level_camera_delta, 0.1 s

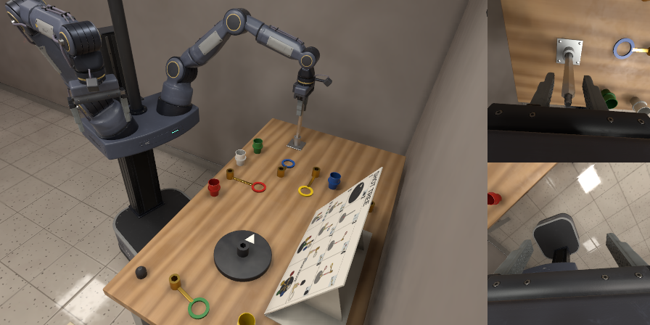R -374 455 762, 0 100 0, -87 0 -49, 110. L 257 638 1190, 0 100 1, -49 1 -87, 42. Base. Camera 816, 1 61 79, 100 -2 0

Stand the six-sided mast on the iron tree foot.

R500500500 L500504501500500500500
